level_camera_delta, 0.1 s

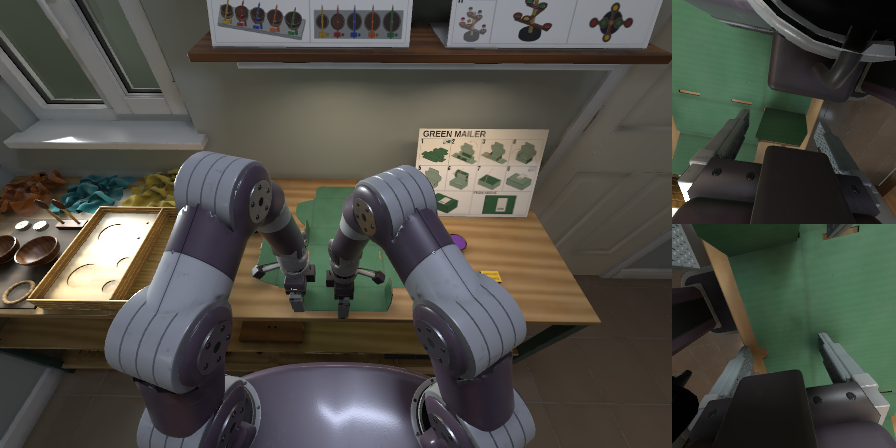R 20 733 347, 0 100 -3, 1 3 100, 94. L -98 700 349, 0 100 1, -1 1 -100, 94. Base. Head 0 50. Camera 749, 0 76 64, 100 0 0

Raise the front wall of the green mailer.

R500508498497500500501 L500501501500500500500 B500500500
